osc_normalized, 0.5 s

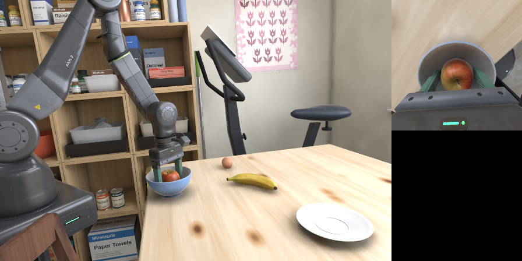R 234 347 41, 0 0 -100, 0 -100 0, 82. Camera 756 -169 338, -60 78 -18, 80 60 -8

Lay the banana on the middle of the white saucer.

[0.037, 0.030, 0.343, 0.000, 0.000, 0.000, -0.49]
